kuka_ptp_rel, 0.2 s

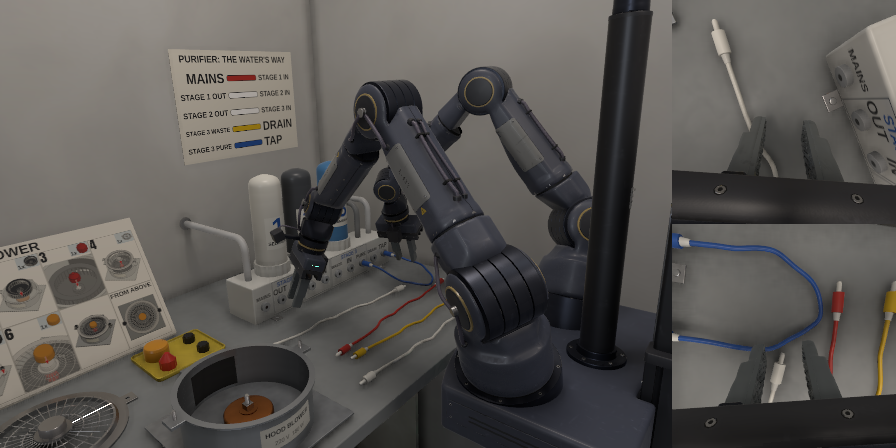R joints -36 45 -32 96 -23 52 103, 490 -191 93, 3 -35 -94, -97 -22 5, 31. L joints -32 49 -25 90 -29 41 97, 561 151 79, 24 26 -94, 88 -47 10, 31. Torso joints 512. Base. Camera -203 792 528, 67 -69 -27, -73 -68 -6

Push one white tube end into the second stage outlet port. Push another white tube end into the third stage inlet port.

R: PTP_REL {A1 -1.20, A2 2.59, A3 -0.43, A4 -2.13, A5 3.18, A6 1.74, A7 6.22}
L: PTP_REL {A1 2.15, A2 -0.58, A3 -2.48, A4 -0.24, A5 1.77, A6 2.69, A7 1.97}
